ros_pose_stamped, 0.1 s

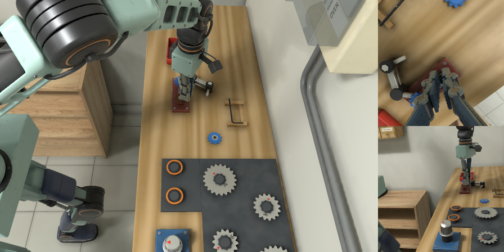R 485 307 72, 0 -1 -100, -45 -89 0, 7. Base. Camera 440 -264 769, 6 55 -84, 100 -2 6
pose: {position: {x: 0.4854, y: 0.3066, z: 0.0722}, orientation: {x: 0.973, y: -0.232, z: 0.002, w: 0.003}}
gripper: {position: 0.0068}
base: {forward: 0.0000, left: 0.0000, turn_left: 0.000}

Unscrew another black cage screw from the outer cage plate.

pose: {position: {x: 0.4962, y: 0.3102, z: 0.0723}, orientation: {x: 0.980, y: -0.200, z: 0.001, w: 0.000}}
gripper: {position: 0.0000}
base: {forward: -0.0001, left: -0.0001, turn_left: 0.000}
